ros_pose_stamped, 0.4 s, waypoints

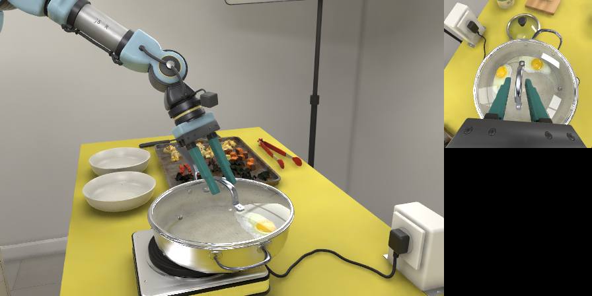R 396 -749 196, -4 -51 -86, -91 37 -17, 31. Camera -248 -1118 530, 82 47 -33, 49 -87 -2
pose: {position: {x: 0.3956, y: -0.7489, z: 0.1964}, orientation: {x: 0.522, y: -0.810, z: 0.212, w: 0.163}}
gripper: {position: 0.0314}

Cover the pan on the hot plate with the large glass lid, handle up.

pose: {position: {x: 0.3951, y: -0.7376, z: 0.2164}, orientation: {x: 0.524, y: -0.808, z: 0.212, w: 0.169}}
gripper: {position: 0.0639}
